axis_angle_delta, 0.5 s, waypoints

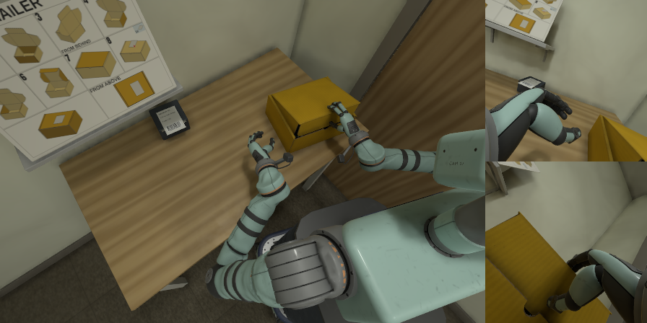R 476 -120 165, 81 10 -58, 57 10 81, 50, tips 13 9 104, 18 71 105, 3 71 105. L 435 145 195, 64 -65 -41, -71 -71 0, 26, tips 13 -20 105, 18 -59 106, 4 -59 105. Base. Camera 66 353 897, 40 -14 -91, -28 -96 3

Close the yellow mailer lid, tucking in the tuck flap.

right position: -0.2 0.1 -0.2; rotation: -0.14 0.99 0.01 1.2; gripper: 4.8; thumb: 0.1 0.0 0.0; index: 0.0 -0.1 0.0; middle: 0.0 -0.1 0.0
left position: 0.0 0.0 0.0; gripper: 2.7; thumb: 0.0 0.0 0.0; index: 0.0 -0.1 0.0; middle: 0.0 0.0 0.0
base: 0.0 0.0 0.0
